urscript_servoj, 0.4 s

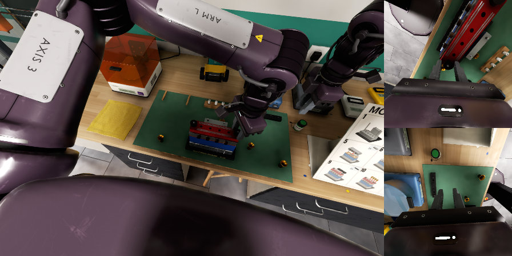R joints 123 40 -128 91 -74 24 39, 530 -266 945, 0 0 -100, -99 -13 0, 24. L joints 114 0 -107 97 -71 21 125, 400 -71 917, 0 1 -100, 88 47 1, 31. Torso joints 664. Base. Camera 122 15 1359, 50 13 -86, 24 -97 0
servoj([2.1533, 0.6994, -2.2330, 1.5933, -1.2998, 0.4245, 0.6799]) # right
rq_move(200) # right
servoj([1.9847, -0.0040, -1.8683, 1.6891, -1.2342, 0.3705, 2.1793]) # left
rq_move(182) # left
set_torso([0.664])
set_base([0.000, 0.000, 0.0000])

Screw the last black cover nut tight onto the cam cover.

servoj([1.9833, 0.0041, -1.8654, 1.6950, -1.2309, 0.3658, 2.1794]) # left
rq_move(220) # left
set_base([0.000, 0.000, 0.0004])
